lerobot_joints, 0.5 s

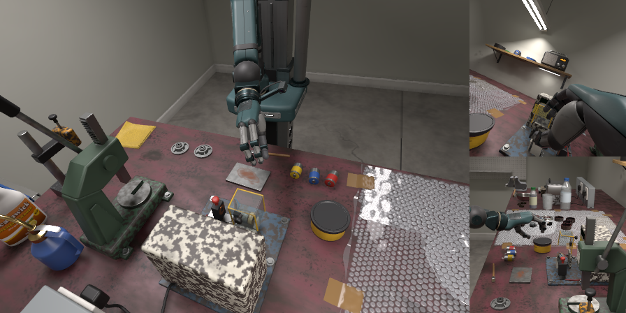R joints -22 4 120 -19 23, 602 245 1030, 49 44 -75, 84 0 55, 42, tips 15 19 124, 21 76 126, 4 76 125. Torso joints 469. Camera 1002 410 1452, -62 -37 -69, -40 91 -12
{"j1.pos": -21.7, "j2.pos": 4.3, "j3.pos": 120.0, "j4.pos": -18.7, "j5.pos": 22.5, "grip.pos": 44, "thumb_x.pos": 14.6, "thumb_y.pos": 18.7, "thumb_z.pos": 123.9, "index_x.pos": 20.9, "index_y.pos": 75.7, "index_z.pos": 125.5, "middle_x.pos": 3.7, "middle_y.pos": 75.6, "middle_z.pos": 125.0, "t1.pos": 468.9}

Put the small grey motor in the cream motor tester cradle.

{"j1.pos": -22.1, "j2.pos": 1.8, "j3.pos": 119.6, "j4.pos": -15.4, "j5.pos": 22.2, "grip.pos": 44, "thumb_x.pos": 14.7, "thumb_y.pos": 18.6, "thumb_z.pos": 123.9, "index_x.pos": 20.9, "index_y.pos": 76.2, "index_z.pos": 125.5, "middle_x.pos": 4.2, "middle_y.pos": 75.7, "middle_z.pos": 125.0, "t1.pos": 468.9}
